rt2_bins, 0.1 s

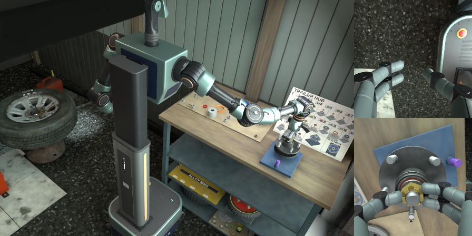R 438 -671 984, 0 1 -100, -98 19 0, 25, tips 0 -22 129, 12 19 130, -12 20 131. L 105 330 594, -2 12 -99, -8 -99 -12, 30, tips 0 24 145, 12 -23 147, -12 -23 147. Base. Camera -915 -857 2028, 64 45 -62, 61 -79 6

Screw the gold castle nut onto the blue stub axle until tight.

0 128 128 128 128 128 128 201 128 127 128 128 129 128 128 130 128 128 128 128 128 128 128 195 128 128 128 128 128 128 128 128 128 128 128 128
